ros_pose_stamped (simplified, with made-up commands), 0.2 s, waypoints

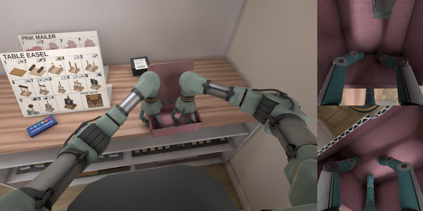R 525 -196 796, 0 0 -100, 84 54 0, 51, tips 0 -36 146, 27 16 145, -28 17 145. L 531 -42 807, 0 -2 -100, -84 -54 1, 36, tips 0 25 148, 23 -12 148, -23 -14 147. Base. Head -8 49. Camera 99 -13 1405, 65 -9 -75, -14 -99 0
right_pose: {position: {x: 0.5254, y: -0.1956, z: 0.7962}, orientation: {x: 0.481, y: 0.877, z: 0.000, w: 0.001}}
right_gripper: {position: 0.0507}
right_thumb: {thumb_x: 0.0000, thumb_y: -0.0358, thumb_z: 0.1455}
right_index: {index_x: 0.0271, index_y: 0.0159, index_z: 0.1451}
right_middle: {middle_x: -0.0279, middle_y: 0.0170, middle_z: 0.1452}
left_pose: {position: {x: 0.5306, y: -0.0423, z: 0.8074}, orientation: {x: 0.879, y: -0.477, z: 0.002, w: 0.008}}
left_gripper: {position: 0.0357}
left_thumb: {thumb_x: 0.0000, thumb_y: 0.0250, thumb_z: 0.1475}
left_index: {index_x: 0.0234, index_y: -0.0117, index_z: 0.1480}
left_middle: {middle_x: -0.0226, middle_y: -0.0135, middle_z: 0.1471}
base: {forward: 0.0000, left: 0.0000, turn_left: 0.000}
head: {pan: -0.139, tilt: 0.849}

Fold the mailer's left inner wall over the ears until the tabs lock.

right_pose: {position: {x: 0.5245, y: -0.1963, z: 0.7863}, orientation: {x: 0.481, y: 0.877, z: 0.000, w: 0.002}}
right_gripper: {position: 0.0555}
right_thumb: {thumb_x: 0.0000, thumb_y: -0.0358, thumb_z: 0.1464}
right_index: {index_x: 0.0306, index_y: 0.0181, index_z: 0.1466}
right_middle: {middle_x: -0.0303, middle_y: 0.0182, middle_z: 0.1469}
left_pose: {position: {x: 0.5316, y: -0.0344, z: 0.7972}, orientation: {x: 0.879, y: -0.477, z: -0.002, w: 0.000}}
left_gripper: {position: 0.0189}
left_thumb: {thumb_x: 0.0000, thumb_y: 0.0162, thumb_z: 0.1467}
left_index: {index_x: 0.0142, index_y: -0.0083, index_z: 0.1469}
left_middle: {middle_x: -0.0229, middle_y: -0.0129, middle_z: 0.1467}
